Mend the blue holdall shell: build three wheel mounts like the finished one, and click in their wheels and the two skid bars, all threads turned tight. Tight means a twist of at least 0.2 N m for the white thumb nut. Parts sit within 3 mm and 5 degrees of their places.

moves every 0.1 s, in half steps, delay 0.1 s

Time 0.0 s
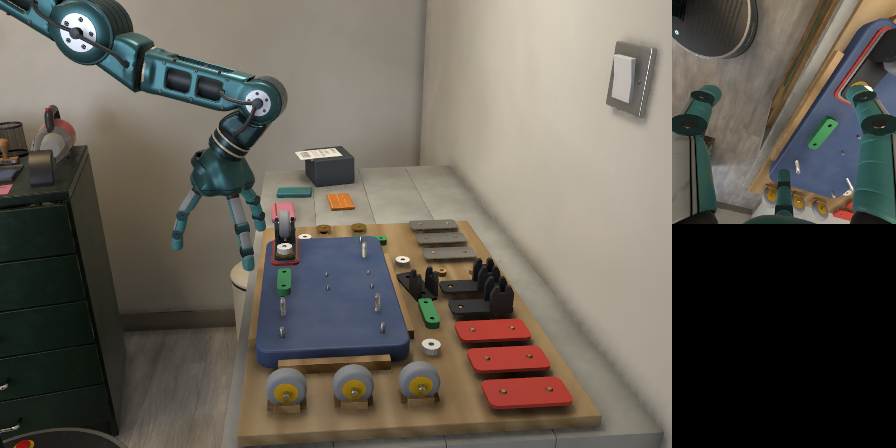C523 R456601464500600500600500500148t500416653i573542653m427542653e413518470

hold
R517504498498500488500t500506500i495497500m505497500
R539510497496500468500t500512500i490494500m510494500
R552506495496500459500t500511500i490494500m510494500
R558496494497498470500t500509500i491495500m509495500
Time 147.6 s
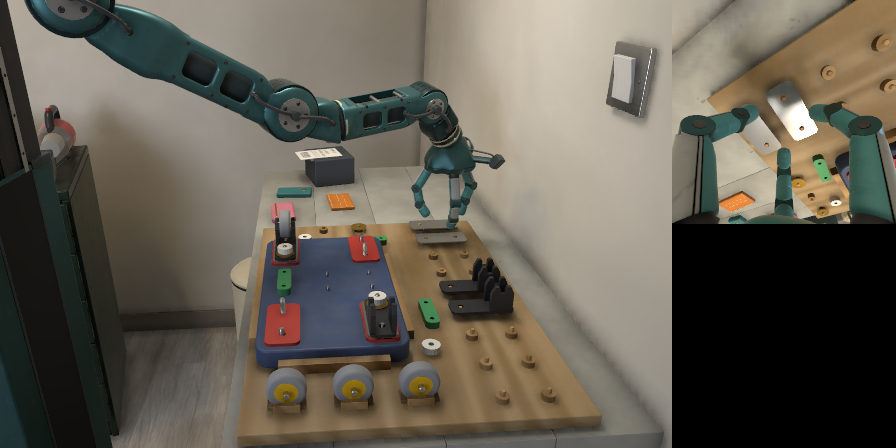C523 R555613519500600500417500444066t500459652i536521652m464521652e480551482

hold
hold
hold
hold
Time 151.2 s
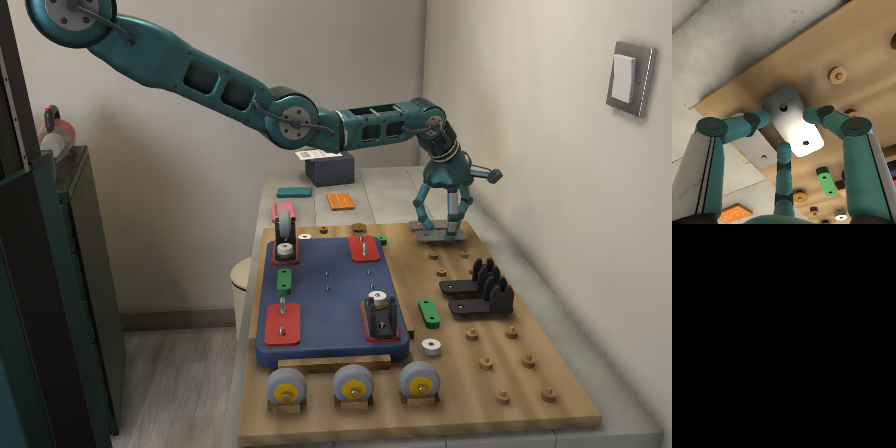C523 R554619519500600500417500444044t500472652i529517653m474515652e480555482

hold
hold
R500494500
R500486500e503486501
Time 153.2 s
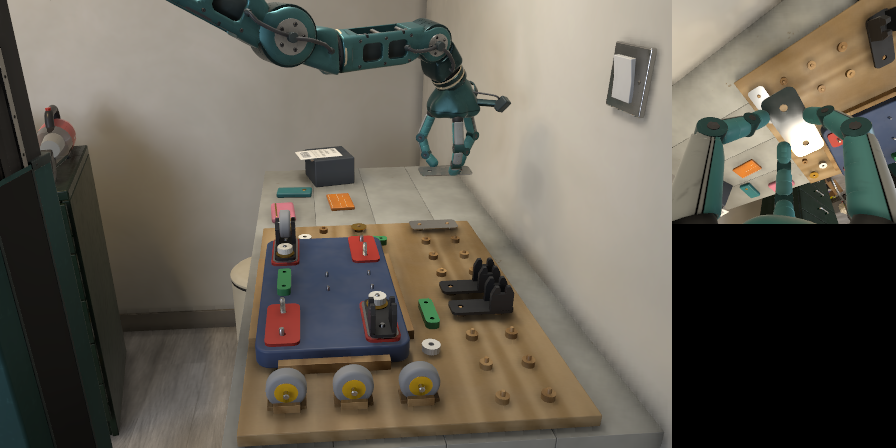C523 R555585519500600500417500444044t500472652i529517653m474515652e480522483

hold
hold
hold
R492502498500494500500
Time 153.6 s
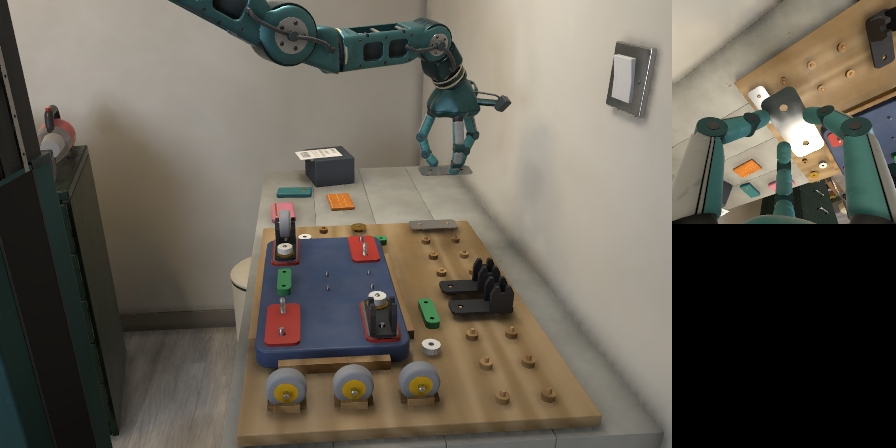C523 R555585519500600500417500444044t500472652i529517653m474515652e480522483

R485506494500486500500
R475514491500472500500
R466518487500460500500
R451524481501448502500
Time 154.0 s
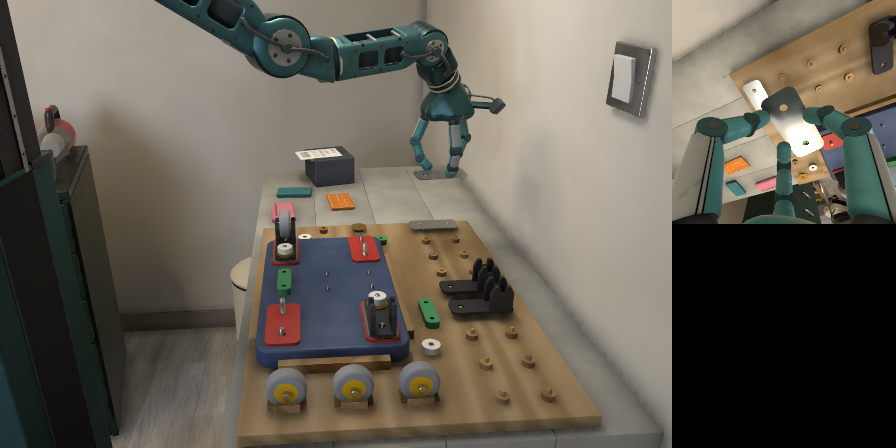C523 R551587518500600500426500433044t500472652i529517653m474515652e477526481

R442528477501440502500
R435530472500436500500
R432532466500434500500
R432532462501434502500
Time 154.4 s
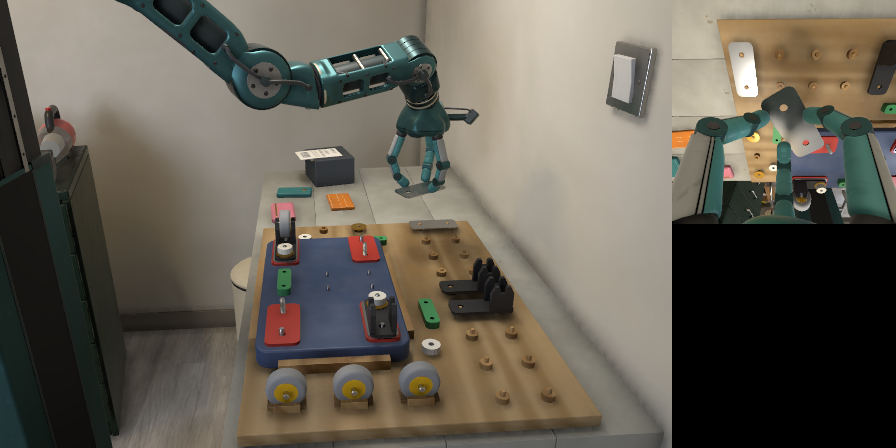C523 R539593512501600500461500408044t500472652i529517653m474515652e470536474

R430532458499434503500
R429530452499434503500
R429530448499434503500
R431528444499436503500
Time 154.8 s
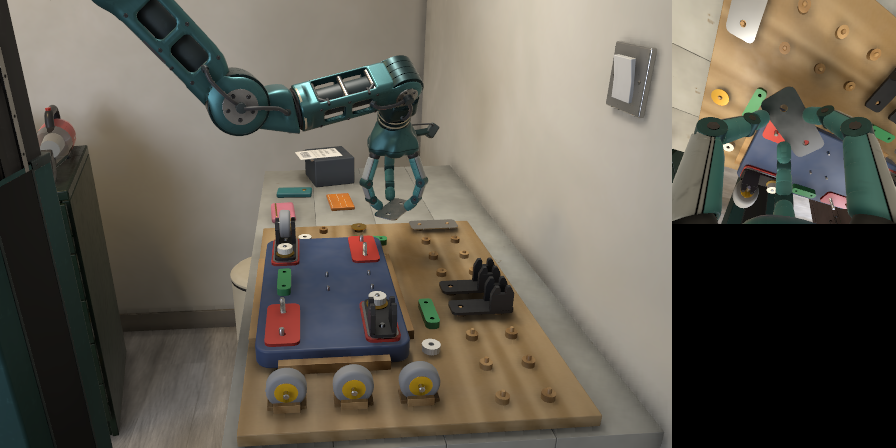C523 R524600503501600500508500400044t500472652i529517653m474515652e463545468

R435526442498440501500
R445524448498448501500
R458520457499460503500
R476514472499474503500
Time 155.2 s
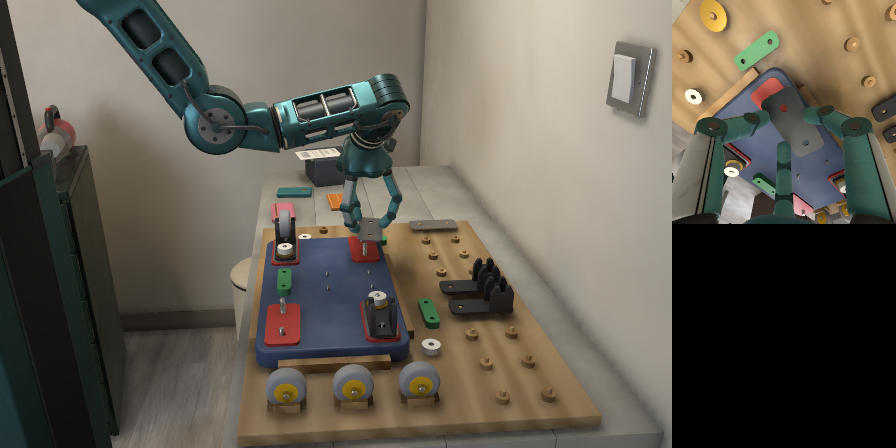C523 R511605492501600500547500412044t500472652i529517653m474515652e455550463

R487510484498486501500
R493508492498494501500
hold
hold
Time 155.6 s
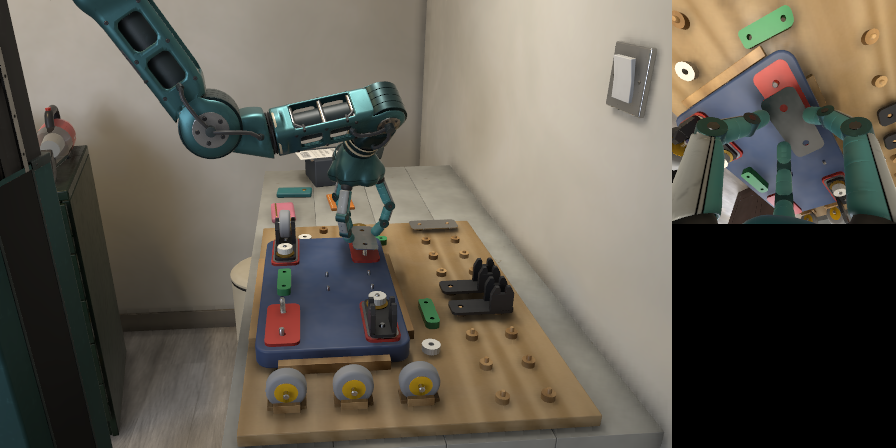C523 R509607489500600500555500417044t500472652i529517653m474515652e454551461

hold
hold
R498500517500500496500
R497502533500498491500
R497504533501498490500
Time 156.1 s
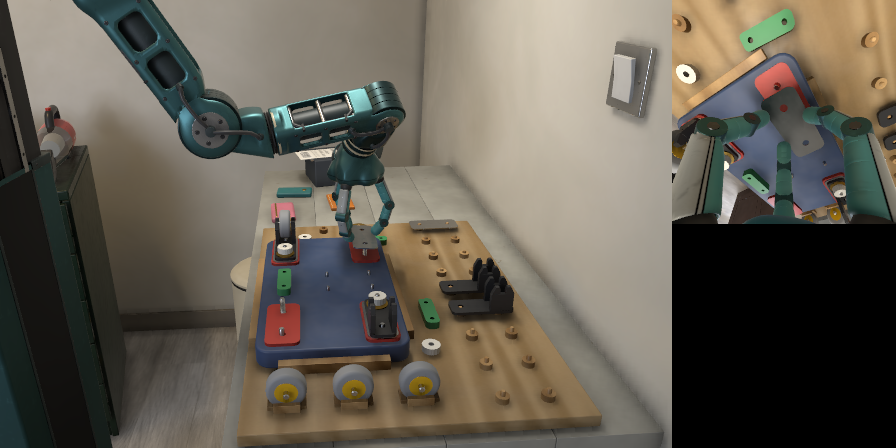C523 R509607491502600500555499417044t500472652i529517653m474515652e453551462

R499504523501500493500
R499506510
R499508503
R502508499
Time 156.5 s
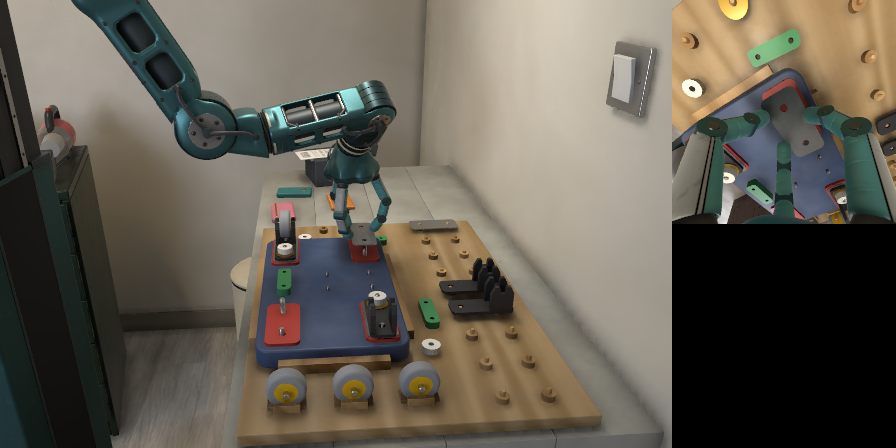C523 R508608495506600500555497417044t500472652i529517653m474515652e451552463

R502506499
hold
hold
hold
R500508500
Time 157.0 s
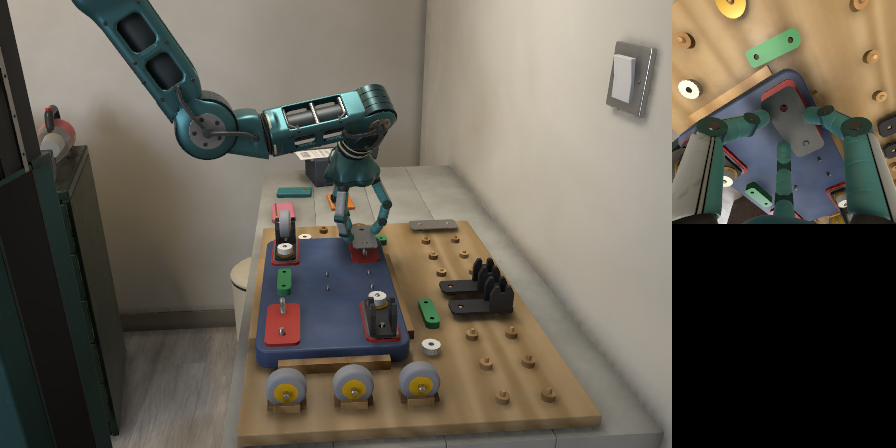C523 R509610495506600500555497417044t500472652i529517653m474515652e451552463

R500516500
R500520500
R500520500501500497500
R498516501
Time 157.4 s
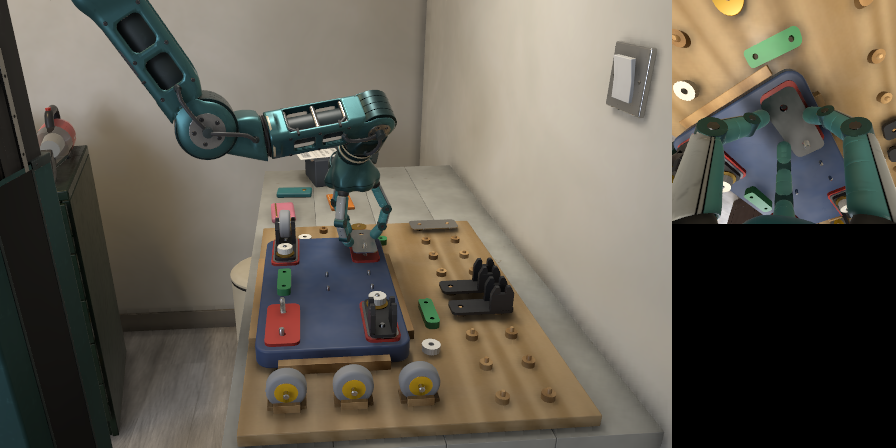C523 R509612495506600500555497417044t500472652i529517653m474515652e451552463

R498510501
R500504500
hold
hold
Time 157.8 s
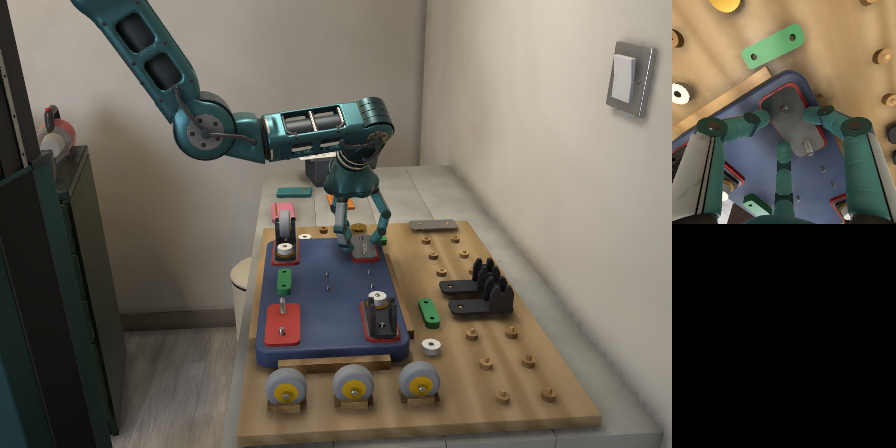C523 R508615495507600500555496417044t500472652i529517653m474515652e451553463

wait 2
Rt500501499i492495497m505497499
Rt500496500i497498498m499500500
Rt500491501i502501499m494503501
Rt500490501i504502499m492505501
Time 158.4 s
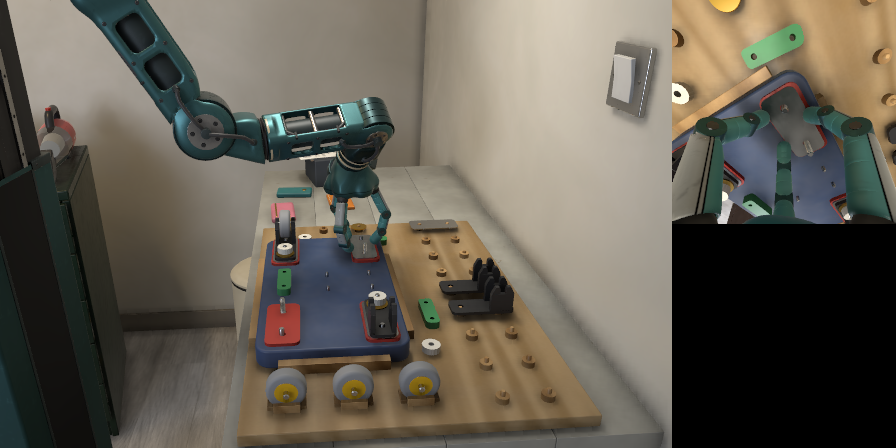C523 R508615495507600500555496417045t500472651i529517653m475515652e451553463

Rm491505501
Rm492505501
Rm493504501
Rm498501500
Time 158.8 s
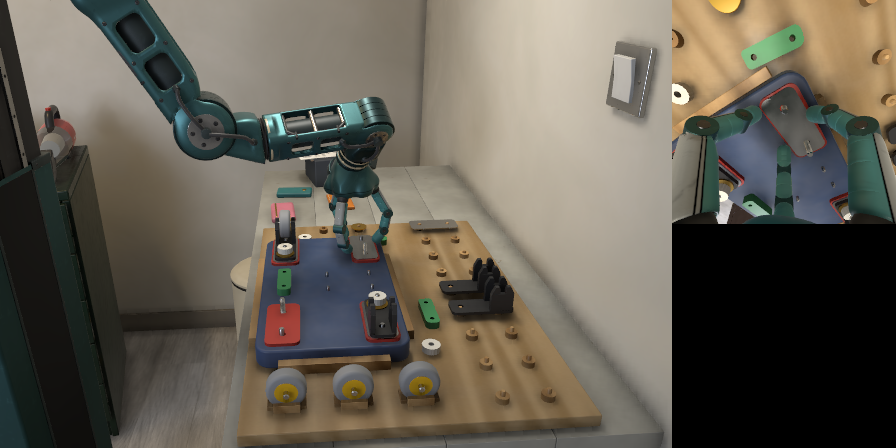C523 R508615495507600500555496417059t500462652i533519652m467519652e451553463

R500498500m501499500
R500496500
R502488499
R504476498500502500500
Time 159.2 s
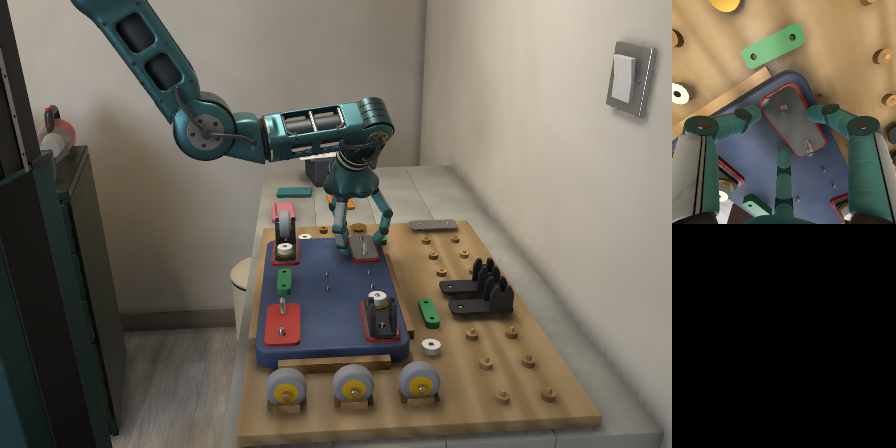C523 R508615495507600500555496417061t500462652i533519652m466520653e451553463

R516460491500512500500
R534444479499528503500
R560438463499548503500
R585442447500568504500
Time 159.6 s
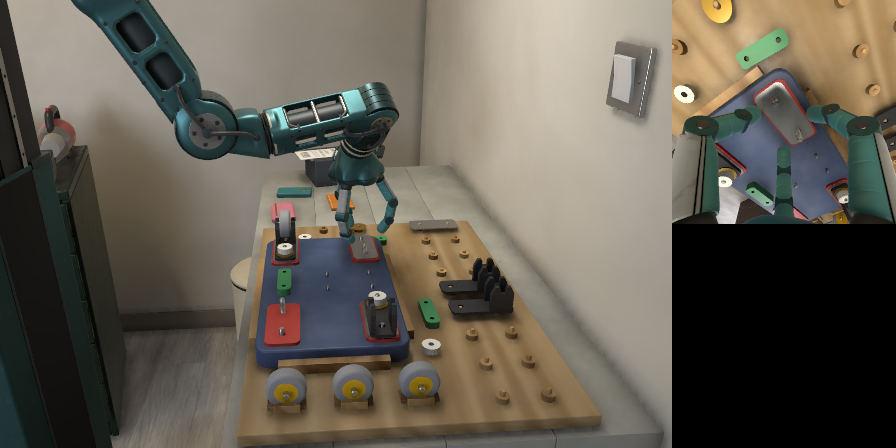C523 R512607493506600500547497412060t500462652i533519652m466519653e452552463

R598450433502578504500
R605454425502582504500
R604458419501582502500
R604456414501584502500
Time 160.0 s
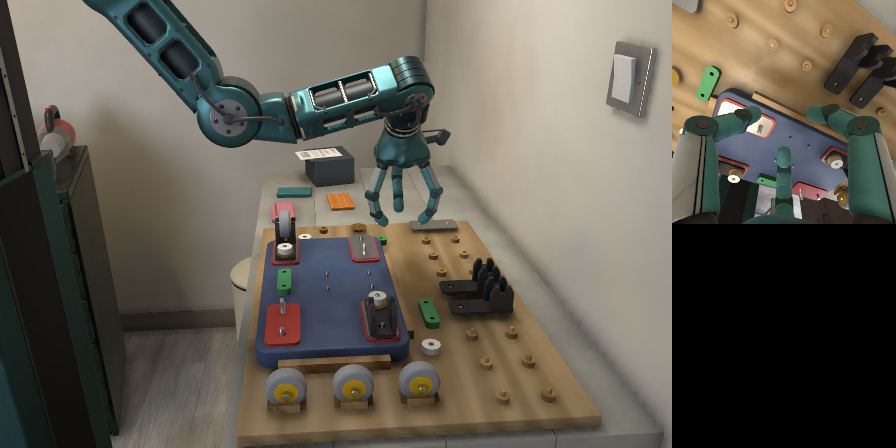C523 R531596481502600498496498400060t500462652i533519652m466519653e464545458

R602456411502582499500
R600454407502582499500
R587456412502574499500
R570460424502560499500
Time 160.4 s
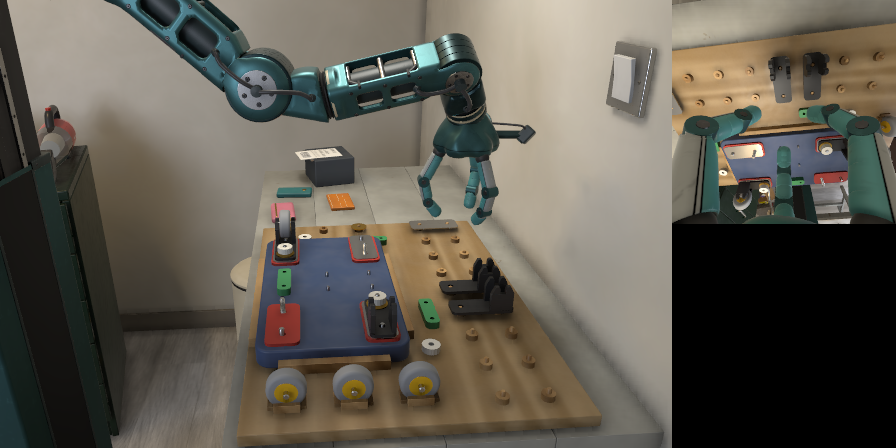C523 R552587462499600499440499420060t500462652i533519652m466519653e476534451

R548474447501542497500
R527490470499524498500
R510502490
R504504498499502498500
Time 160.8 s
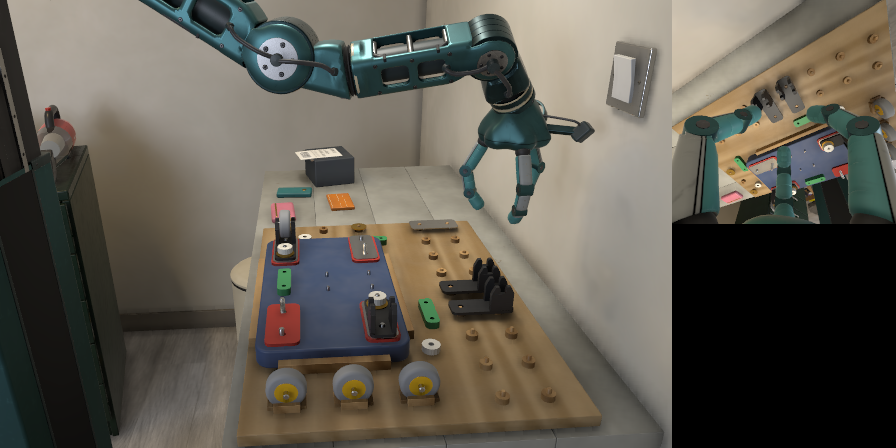C523 R563581451499600501417500444060t500462652i533519652m466519653e484525446

R500502500
hold
hold
R500504500
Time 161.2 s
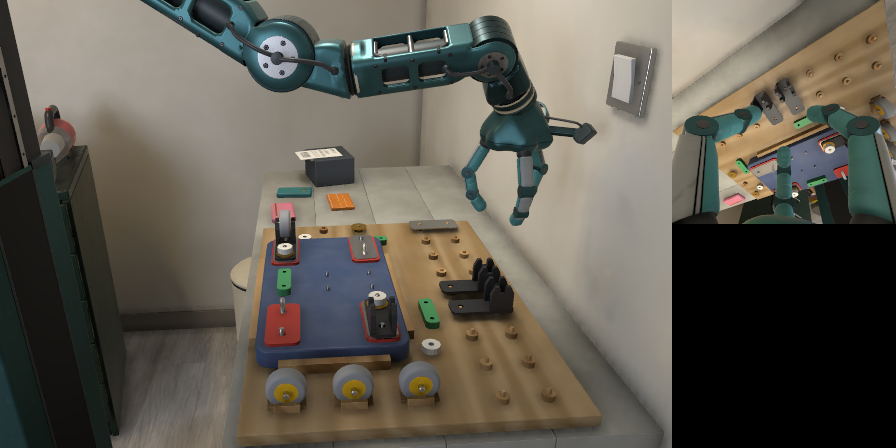C523 R564581450500600500417500444060t500462652i533519652m466519653e484525446

R500514500e501512502
R500528500e501530502
R500544500e500542500
R500554500e501542502
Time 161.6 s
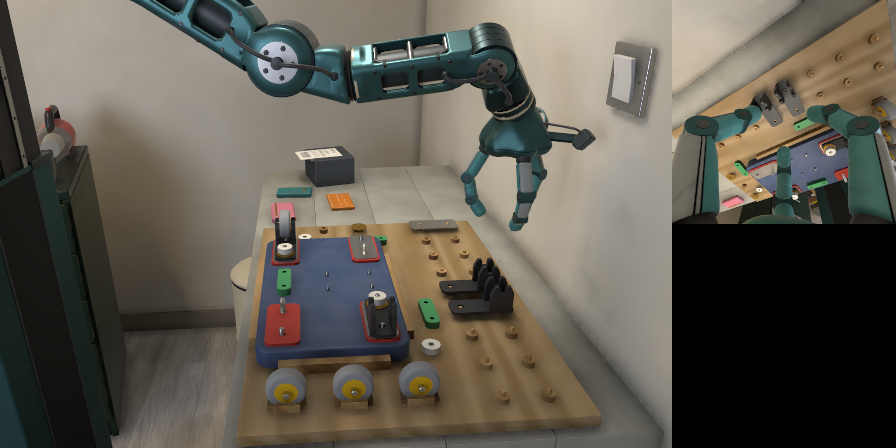C523 R564585450500600500417500444060t500462652i533519652m466519653e484528446

R500550500e501540502
R500542500e501540502
R500538500e501540502
R500536500e501540502
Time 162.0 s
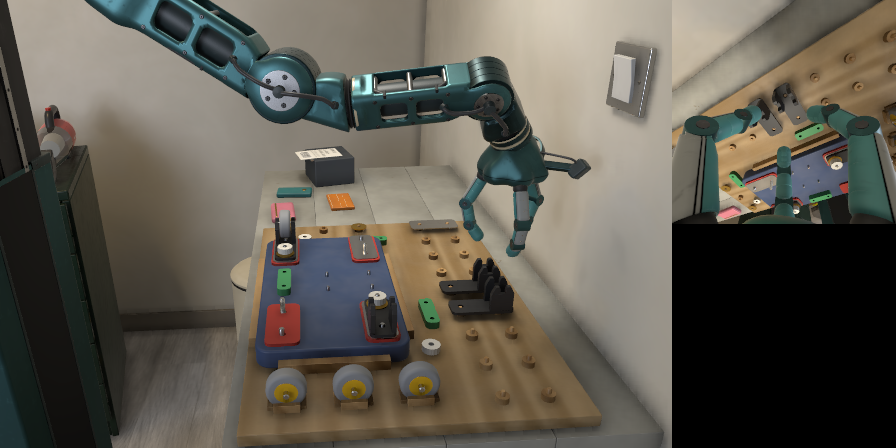C523 R564595450500600500417500444060t500462652i533519652m466519653e484536446

R500538500e501540502
R500540500e501540502
R500540500e501540502
R500538500e501540502
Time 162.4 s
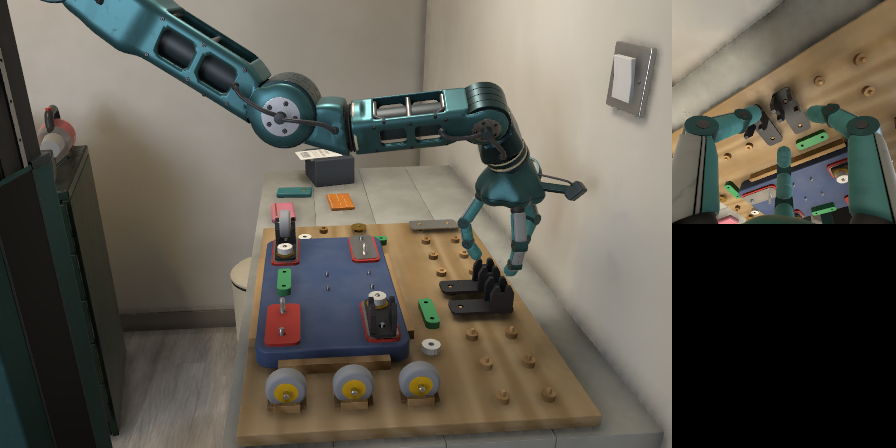C523 R564603450500600500417500444060t500462652i533519652m466519653e484545446

R500532500e500540500
R500520500e500534500
hold
hold
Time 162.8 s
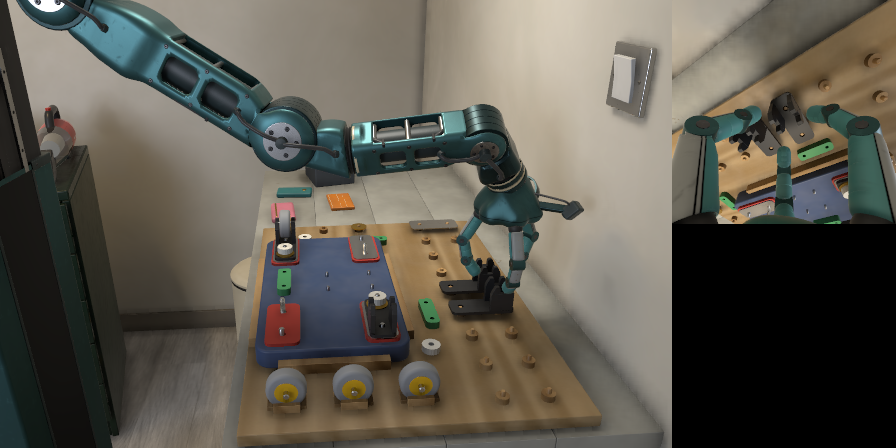C523 R564610450500600500417500444060t500462652i533519652m466519653e483553446

hold
hold
hold
R500510500
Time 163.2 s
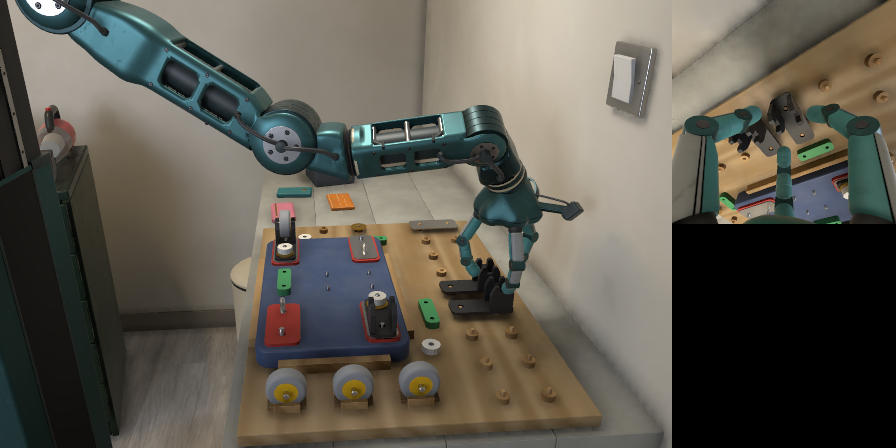C523 R564610450500600500417500444060t500462652i533519652m466519653e484553446

R500518500498500501500
R500526500
R500530500
R500528500
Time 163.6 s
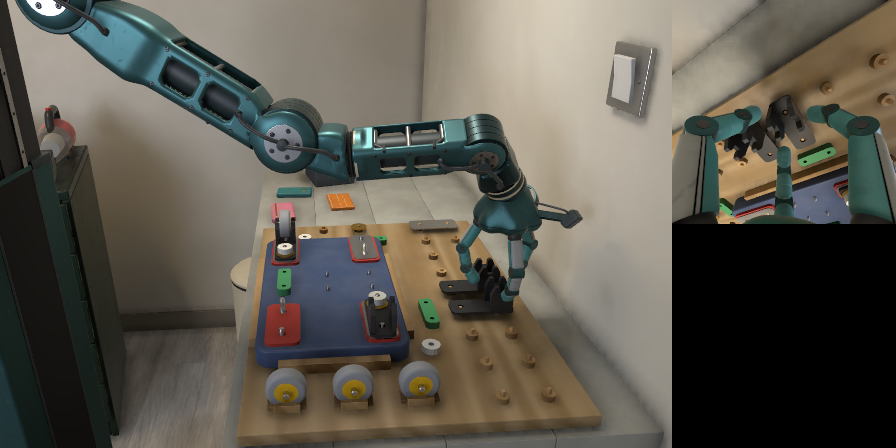C523 R564614450499600500417499444060t500462652i533519652m466519653e484553447

R500518500
R500508500
hold
hold
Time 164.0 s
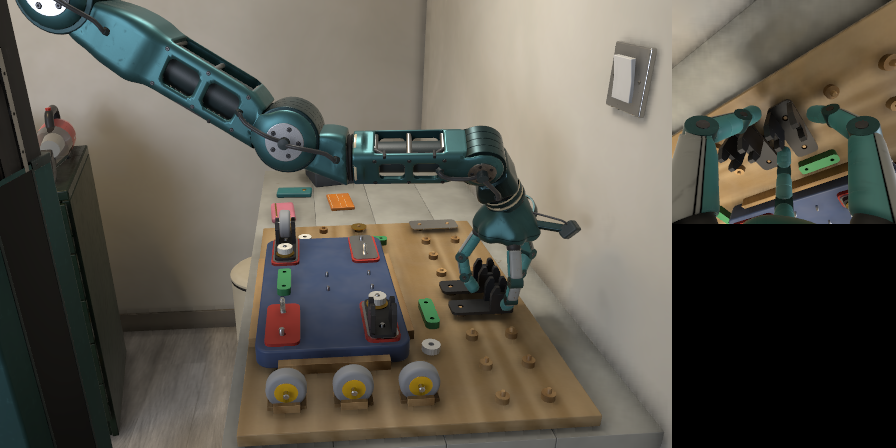C523 R564617450500600500417499444060t500462652i533519652m466519653e484552447

hold
Rt500505500i496498500m505497500
Rt500511500i491495500m510494500
Rt500512500i490494500m511494500
Rt500510500i490494500m509495500
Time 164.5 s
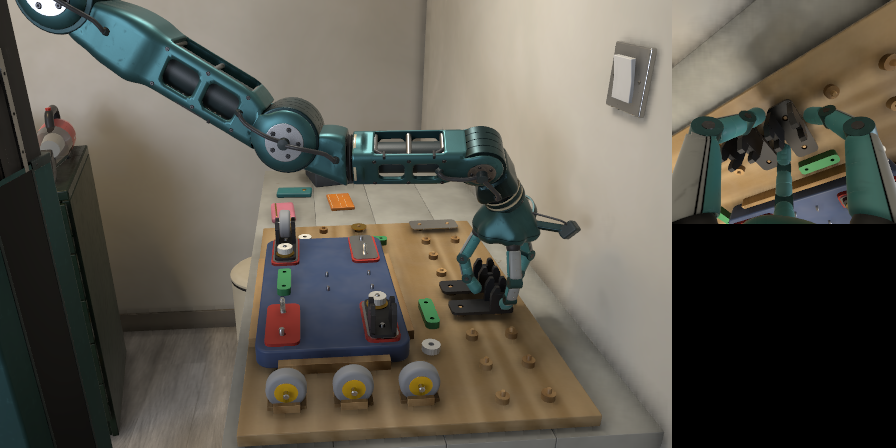C523 R564617450500600500417499444047t500469652i528516652m473516653e484552447

Rt500502499i497498499m504498498
Rt500505497i494496497m509495496
Rt500508496i491495495m512493494
Rt500507497i492496497m509494496
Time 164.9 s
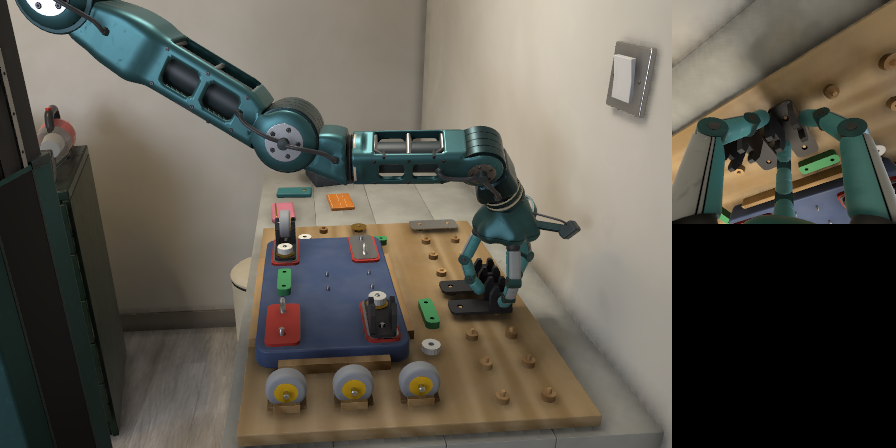C523 R564617450500600500417499444039t500472652i524514652m476514652e484552447

Rt500508498i492495497m510494496
Rt500509497i491495496m512493495
Ri490494496
Rm512492495
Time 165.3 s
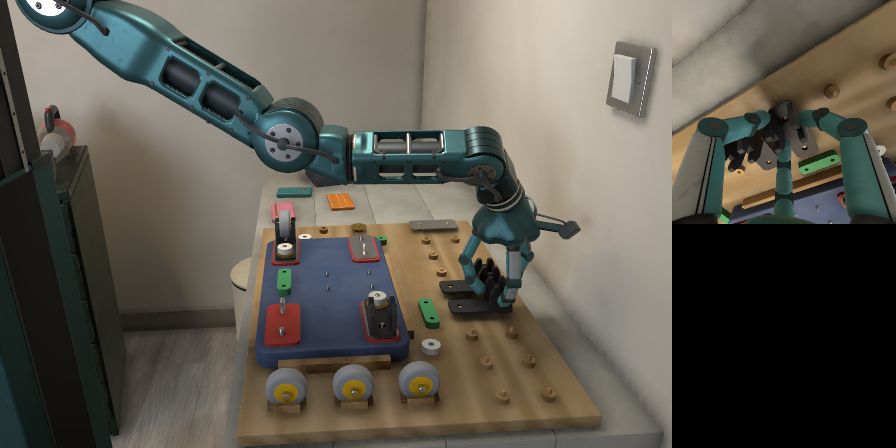C523 R564617450500600500417499444038t500473652i523514651m476514652e484552447

hold
R500496500
R500486500e498488501
R500470500e500472500
R500456500e498462501
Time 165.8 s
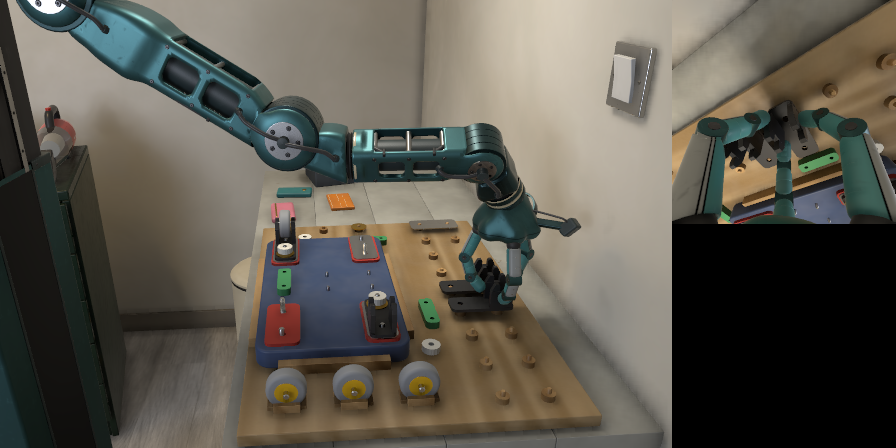C523 R564615450500600500417500444038t500473652i523513651m476514652e484552447

R498448501e498462501
R498452501e498460501
R500456500i491494496m512492494e500458500
R500458500m512492494e500458500
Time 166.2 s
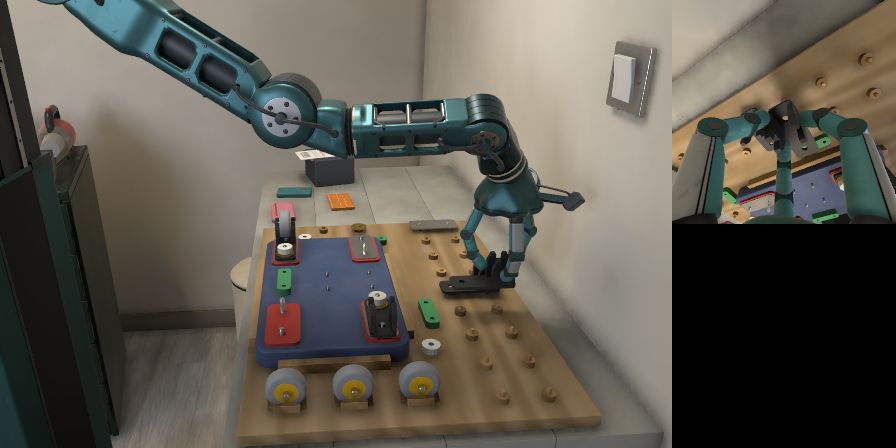C523 R564605450500600500417500444038t500473652i523514651m476514652e484544447

R500458500m512492494e500458500
R500458500m511492495e500458500
R500462500m511492495e500458500
R500462500m511492495e500458500
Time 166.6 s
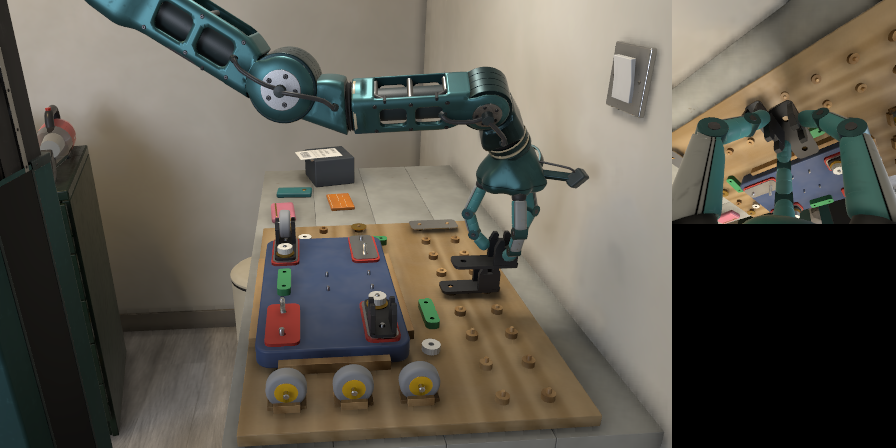C523 R564596450500600500417500444038t500473652i523513651m476514652e484535447

R500460500t500510496m511491495e500458500
R500466500i491494496m511491495e500458500
R500480500i491494496m511491495e500466500
Ri491494496m511491495
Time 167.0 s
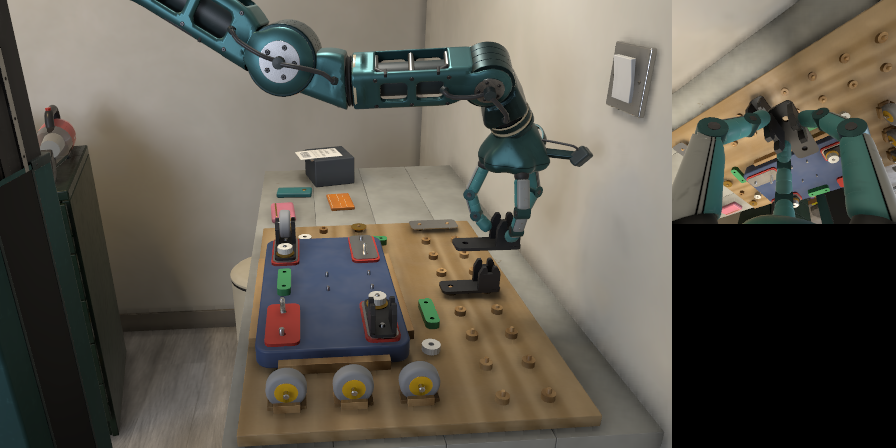C523 R564589450500600500417500444038t500473652i523513651m476514652e484526447

Ri491494496m511491495
Ri491494496m511491495
Ri491494496m511491495
Ri491494496m511491495
R493500508500496500500i491494496m511491495
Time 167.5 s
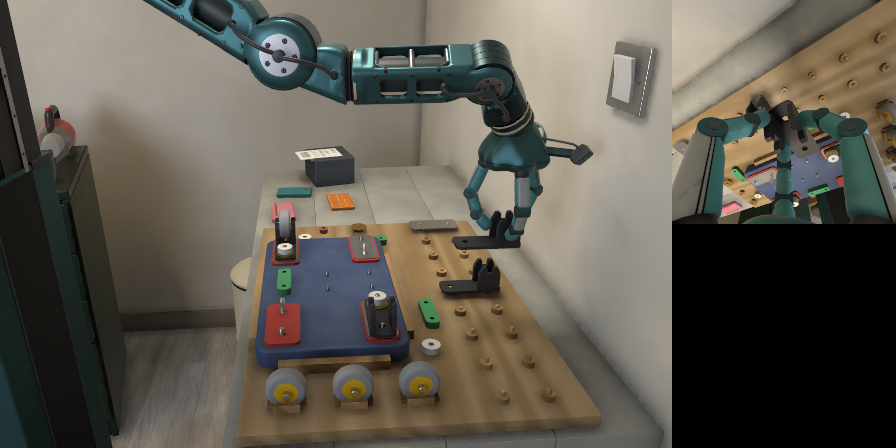C523 R564589450500600500417500444038t500473652i523513651m476514652e484524447

R481502524500486500500i491494496m511491495
R460510549500468500500i491494496m511491495
R436516575500446500500i491494496m511490495
R415522596500432500500i491494496m511490495
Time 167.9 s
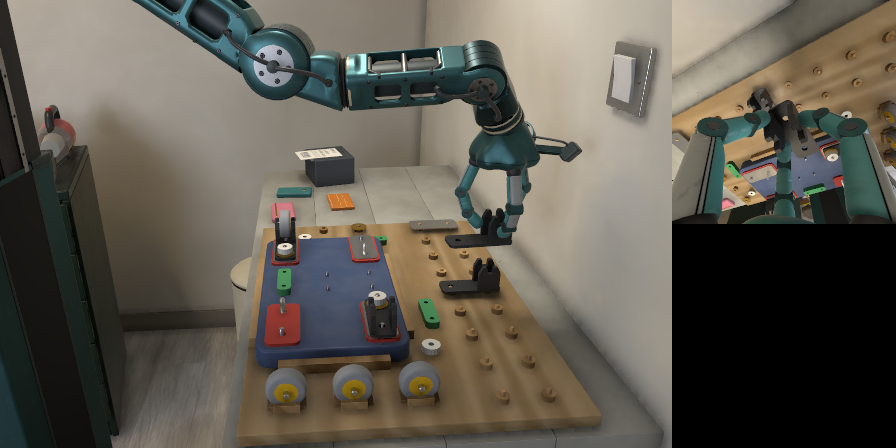C523 R560590455500600500424500436038t500473652i523513651m476514652e481529449

R403522602500426500500i491494496m511490495
R397524599501422502500i491494496m511490495
R392524595501420502500i491494496m510490495
R389524589501420502500i491494496m510490495
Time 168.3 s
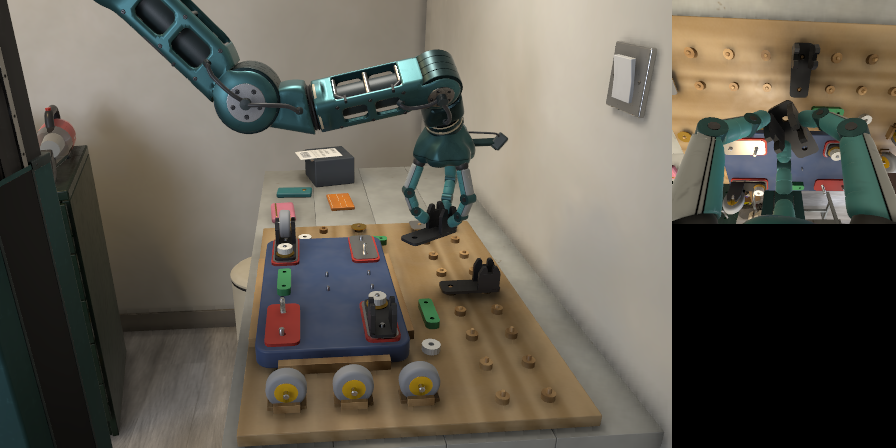C523 R541594475501600499466500406038t500473652i523513651m476514652e468542456

R386524584502418504500i491494496m510490495
R388522574502418504500i491494496m510490495
R393522567501422502500i491494496m510490495
R412520552499436503500i491494496m510490495
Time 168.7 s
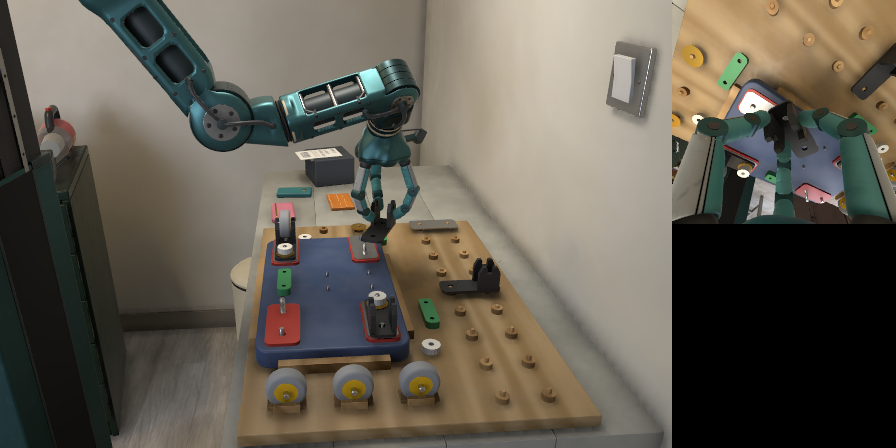C523 R517599492501600500523500403038t500473652i523513651m476514652e457549462

R443516533499456503500i491494496m510490495
R472510515501478502500i492494496m510490495
R489506506501492502500i492494496m510490495
Ri492494497m510490495
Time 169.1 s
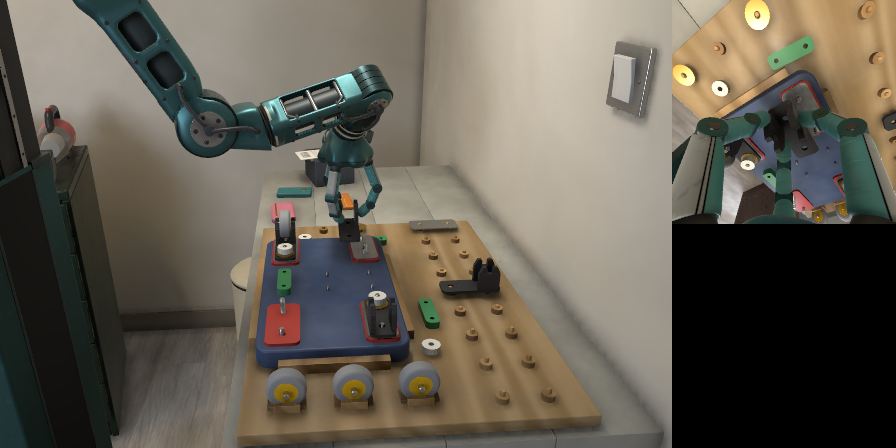C523 R504603500501600500554499416038t500473652i523513651m476514652e451552465

R500498500501500502500i492494497m510490495
Ri492494497m510490495
Ri492494497m510490495
Ri492494497m510489495
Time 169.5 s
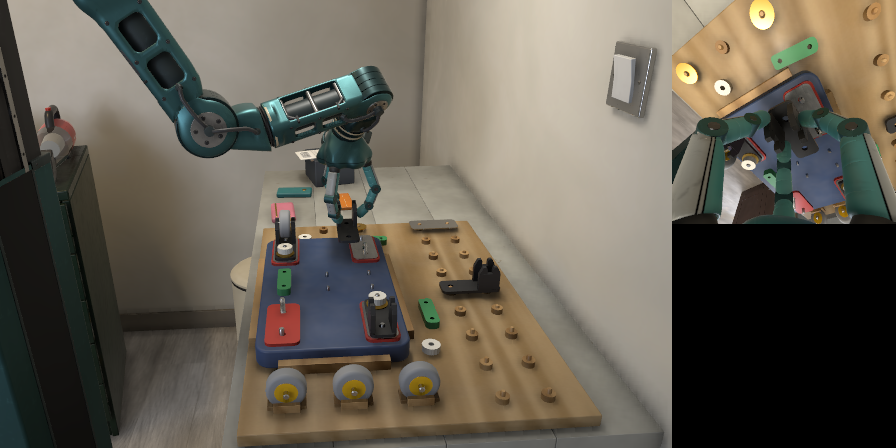C523 R504603500500600500555500416038t500473652i524514651m476514652e451552465

Ri492494497m510489495
Ri492494497m510489495
R511502499i492494497m510489495
R530506500i492494497m510489495
R538508502499498498500i492494497m510489495
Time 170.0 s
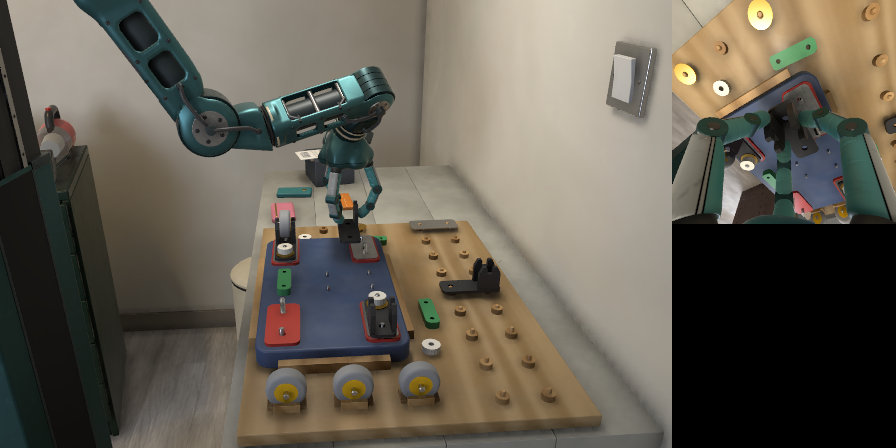C523 R505603500500600500555500416038t500473652i524514651m476514652e451552465

R533506503i492494497m510489495
R519506501i492494497m510489495
R507506501500500500500i492494497m510489495
R500512500i492494497m510489495
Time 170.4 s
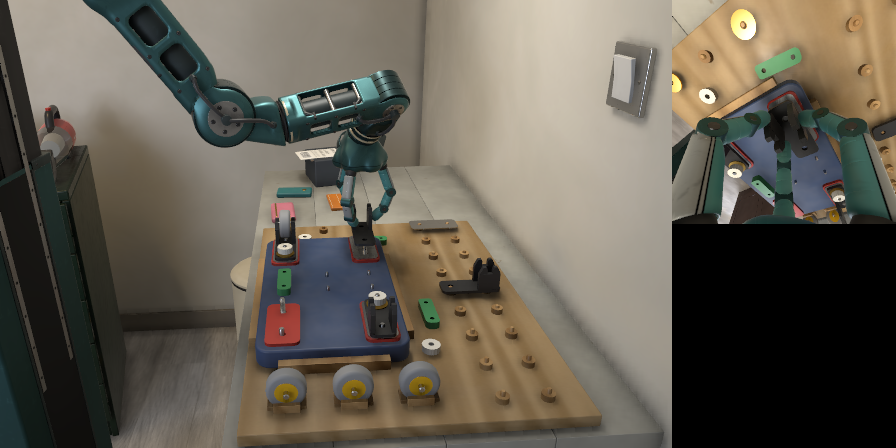C523 R511605500500600500556500417038t500473652i524514651m476514652e457549466

R500518500i492494497m510489495
R499522498i492494497m510489495
R500520500i492494497m510489495
R500518500i492494497m510489495
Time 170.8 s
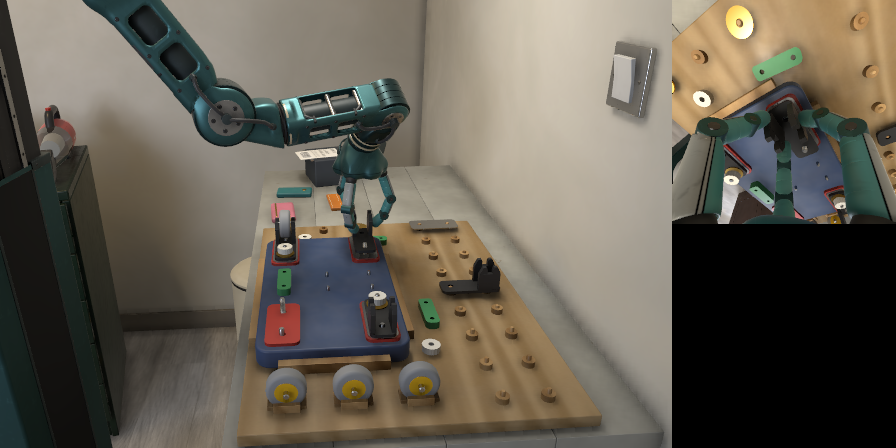C523 R511608500500600500556500417038t500473652i524514651m476514652e457548466

R500512500i492494497m510489495
R500506500i492494497m510489495
Ri492494497m510489495
Ri492494497m510489495
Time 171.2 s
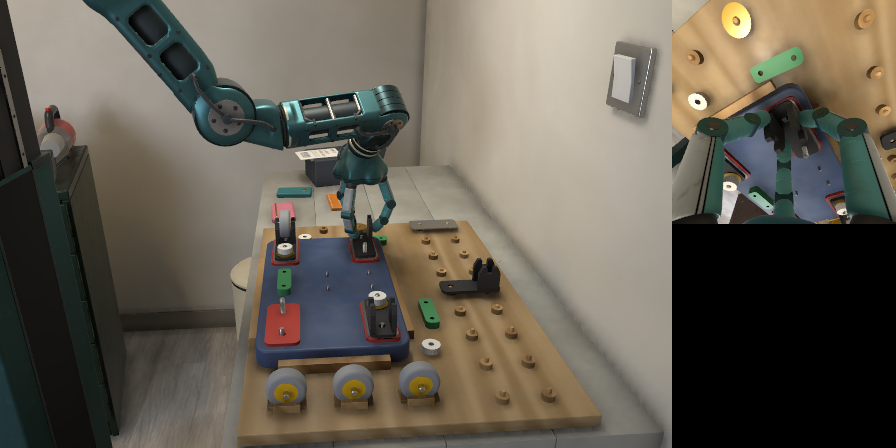C523 R511610500500600500556500417038t500473652i524514651m476514652e458548467

Ri492494497m510489495
Ri492494497m510489495
Rt500505498i496497498m505494498
Rt500499500i500500501m501500500
Ri501500500m499500500
Rt500499500i501501500m499501500
Rt500498500i502501500m498501500
Rt500497500i503501500m498501500
Rm498501500
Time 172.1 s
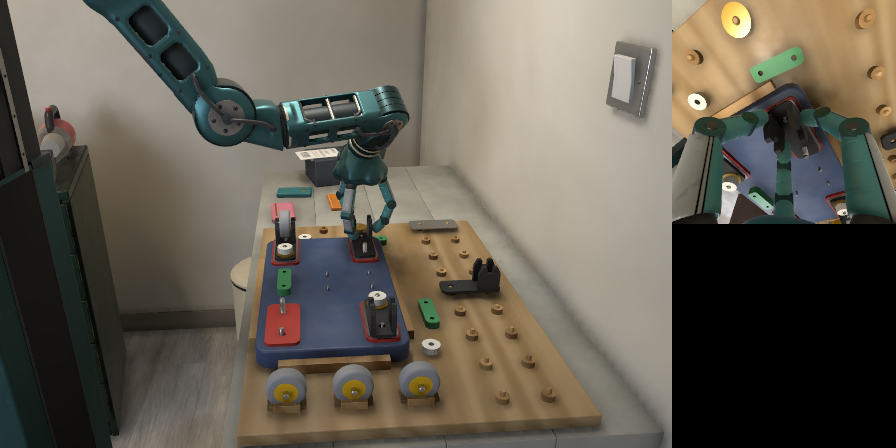C523 R511611500500600500556500417043t500470652i526515652m474515652e458548467

Rt500498500i502501500
R500498500i502501500m498501500
R500494500t500499500
R500486500
R500474500t500499500
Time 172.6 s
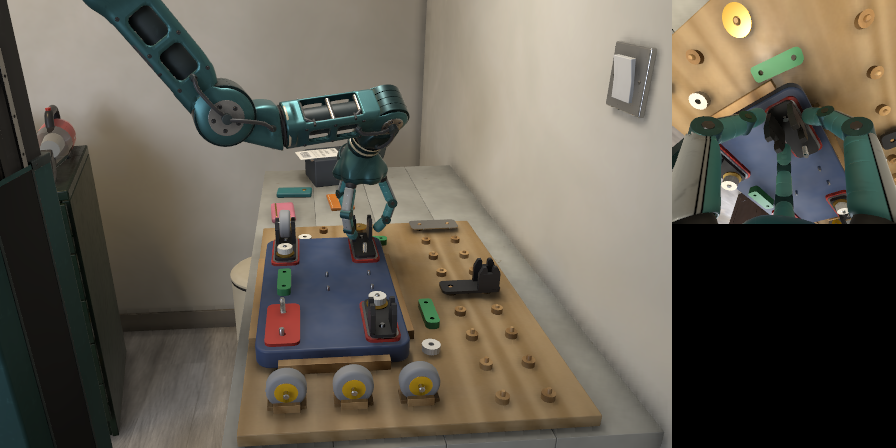C523 R511610500500600500556500417049t500467652i528516652m471517652e457548466

R499462512500506500500
R500452534500514500500
R500462568500530500500
R503488603498548501500
